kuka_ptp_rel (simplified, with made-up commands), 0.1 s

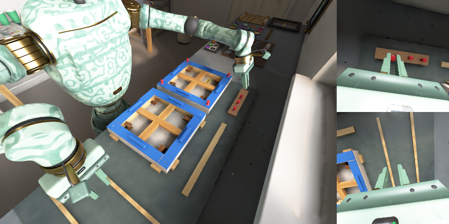R joints 121 66 -106 105 120 -97 68, 526 -361 159, 21 -1 -98, 1 -100 2, 27. L joints 86 41 -68 66 91 -86 44, 704 340 95, 43 -2 -90, -6 -100 -1, 13. Torso joints 255. Base. Camera 720 -350 562, -36 54 -76, 82 57 1

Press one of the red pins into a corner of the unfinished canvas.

L: PTP_REL {A1 0.15, A2 -1.00, A3 -0.85, A4 2.97, A5 0.09, A6 -0.45, A7 1.40}
L: GRIP(0.0)
